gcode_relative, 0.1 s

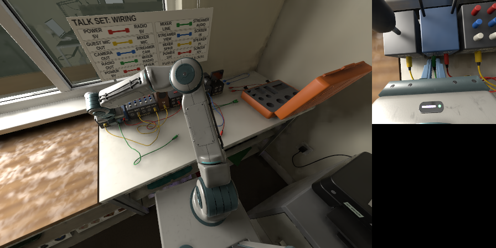R 551 335 50, 48 5 -88, 11 -99 0, 10. Base. Camera -4 125 547, 62 -21 -75, -32 -95 0

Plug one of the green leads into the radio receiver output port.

G91 G1 X2.5 Y0.9 Z0.1 A0.0 B0.0 C0.0 S0.0
